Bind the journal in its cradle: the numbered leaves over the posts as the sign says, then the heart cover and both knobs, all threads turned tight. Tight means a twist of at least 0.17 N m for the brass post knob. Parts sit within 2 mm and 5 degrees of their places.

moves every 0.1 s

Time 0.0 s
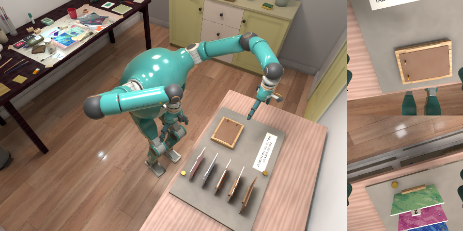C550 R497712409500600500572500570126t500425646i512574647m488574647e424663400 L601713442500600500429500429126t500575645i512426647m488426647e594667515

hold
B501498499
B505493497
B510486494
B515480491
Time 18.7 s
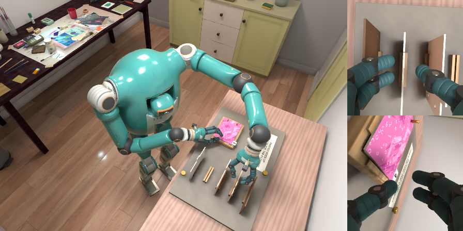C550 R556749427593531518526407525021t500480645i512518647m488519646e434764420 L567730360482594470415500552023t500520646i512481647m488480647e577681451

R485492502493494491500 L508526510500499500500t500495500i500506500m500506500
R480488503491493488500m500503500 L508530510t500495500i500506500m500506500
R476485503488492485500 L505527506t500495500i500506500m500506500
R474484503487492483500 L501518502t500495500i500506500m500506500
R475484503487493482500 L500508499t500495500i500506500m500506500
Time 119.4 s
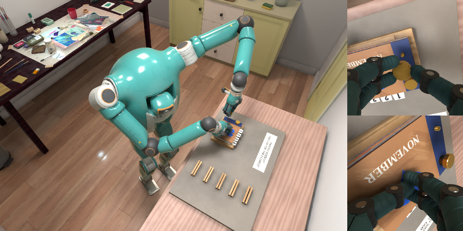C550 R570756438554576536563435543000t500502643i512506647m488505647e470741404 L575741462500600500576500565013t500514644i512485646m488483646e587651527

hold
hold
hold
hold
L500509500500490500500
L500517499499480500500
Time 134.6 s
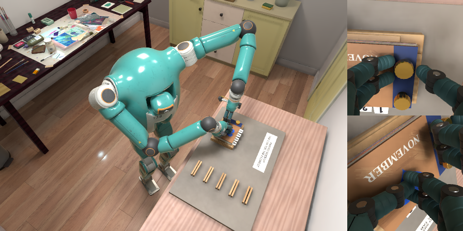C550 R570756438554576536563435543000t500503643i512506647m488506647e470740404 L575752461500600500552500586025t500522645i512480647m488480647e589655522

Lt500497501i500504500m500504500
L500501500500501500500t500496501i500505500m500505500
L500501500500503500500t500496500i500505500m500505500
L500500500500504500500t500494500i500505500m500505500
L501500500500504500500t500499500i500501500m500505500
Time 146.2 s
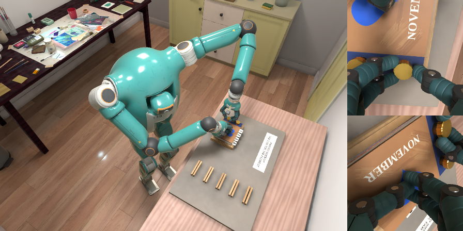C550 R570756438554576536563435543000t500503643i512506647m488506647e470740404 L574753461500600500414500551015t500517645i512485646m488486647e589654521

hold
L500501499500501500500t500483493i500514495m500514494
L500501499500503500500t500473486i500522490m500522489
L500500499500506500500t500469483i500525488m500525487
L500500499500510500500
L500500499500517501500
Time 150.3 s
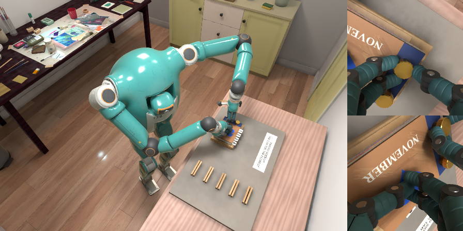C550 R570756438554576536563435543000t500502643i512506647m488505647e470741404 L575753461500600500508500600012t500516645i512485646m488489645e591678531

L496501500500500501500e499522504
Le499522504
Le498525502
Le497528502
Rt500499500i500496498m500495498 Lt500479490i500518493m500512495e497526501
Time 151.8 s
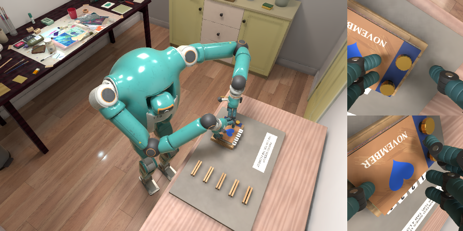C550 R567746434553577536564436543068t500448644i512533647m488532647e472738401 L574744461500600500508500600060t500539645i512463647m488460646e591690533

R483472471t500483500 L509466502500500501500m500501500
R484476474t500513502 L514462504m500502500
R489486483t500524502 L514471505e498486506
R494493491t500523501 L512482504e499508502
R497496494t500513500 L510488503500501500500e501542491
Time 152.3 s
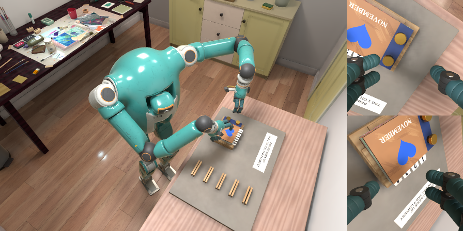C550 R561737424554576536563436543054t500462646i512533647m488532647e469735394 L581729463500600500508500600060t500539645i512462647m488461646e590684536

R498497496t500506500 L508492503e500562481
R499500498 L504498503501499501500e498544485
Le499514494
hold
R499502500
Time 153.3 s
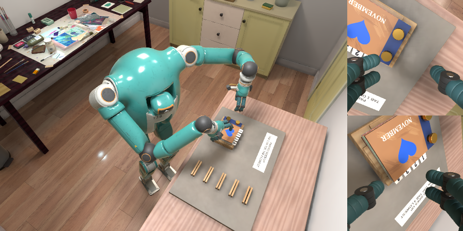C550 R561736423554577536564436543050t500466646i512533647m488533647e469735393 L583727464499600500508500600060t500539645i512462647m488462646e590701531

hold
hold
hold
hold
hold
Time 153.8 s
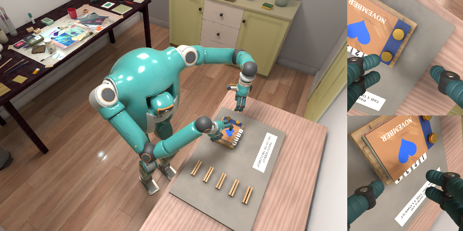C550 R561736423554577536564436543050t500466646i512533647m488533647e469735393 L583727464499600500508500600060t500539645i512462647m488462646e590701530

hold
hold
hold
hold
hold
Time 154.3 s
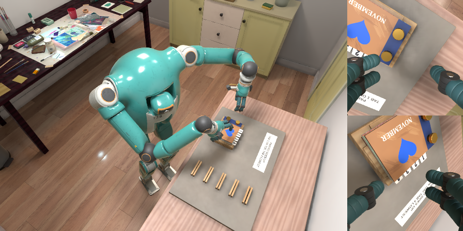C550 R561736423554577536564436543050t500466646i512533647m488533647e469735393 L583727464499600500508500600060t500539645i512462647m488462646e590701531

done
